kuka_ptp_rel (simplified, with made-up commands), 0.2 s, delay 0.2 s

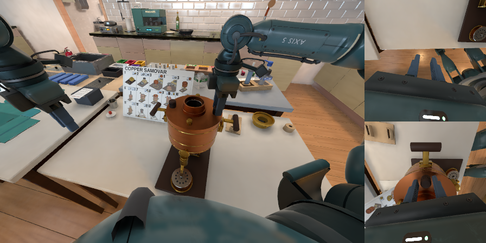R joints 121 56 -104 115 -70 94 166, 393 -234 259, 0 0 -100, -95 32 0, 35. L joints 111 48 -90 107 108 -100 17, 418 200 282, 0 0 -100, -69 -72 0, 28. Torso joints 315. Base. Head -17 43. Camera 109 -24 508, 70 -21 -68, -29 -96 0

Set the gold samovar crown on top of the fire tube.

R: PTP_REL {A1 1.03, A2 0.86, A3 0.94, A4 -1.84, A5 0.85, A6 2.38, A7 -2.98}
R: GRIP(32.9)
L: PTP_REL {A1 0.02, A2 -0.09, A3 0.00, A4 -0.02, A5 0.01, A6 -0.02, A7 0.06}
